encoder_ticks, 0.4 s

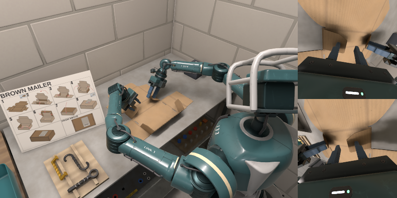R joints 93 18 -97 51 -55 71 -155, 609 -52 53, -2 54 -84, 3 -84 -54, 45. L joints 94 25 -99 60 -55 66 -149, 603 72 55, 3 -55 -84, 4 -84 55, 44. Torso joints 315. Base. Camera -59 533 825, 57 -48 -67, -65 -76 0
3105,2258,942,2633,1428,2860,284,45,3122,2328,921,2731,1423,2804,351,44,315,0,0,2048

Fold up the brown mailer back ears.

3157,2246,905,2632,1383,2912,320,44,3174,2310,885,2720,1380,2868,387,44,315,0,0,2048
